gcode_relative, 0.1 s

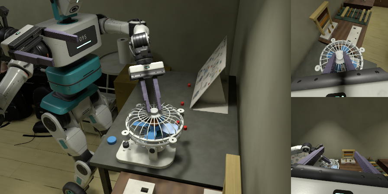R 414 -350 501, 96 22 -15, 20 -97 -14, 128. L 629 -185 240, 42 -44 -79, -71 -70 1, 31. Base. Camera 1002 -828 773, -45 71 -54, 86 50 -6

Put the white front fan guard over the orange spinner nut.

T2 G91 G1 X-0.3 Y-0.4 Z-2.6 A0.0 B0.0 C0.0 S0.0
